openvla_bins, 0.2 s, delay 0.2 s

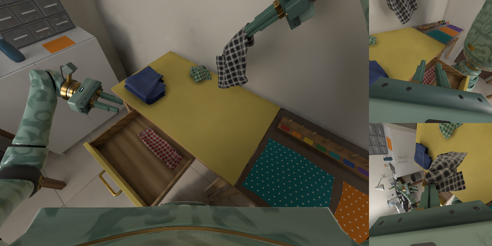R 181 -254 375, -66 25 71, 74 37 55, 2. L -231 -60 472, 93 31 21, -17 84 -52, 25. Base. Head 0 58. Camera 1304, 0 -53 -85

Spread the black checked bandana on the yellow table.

121 125 118 128 117 128 0 128 128 128 128 128 128 59 128 128 128 128 128
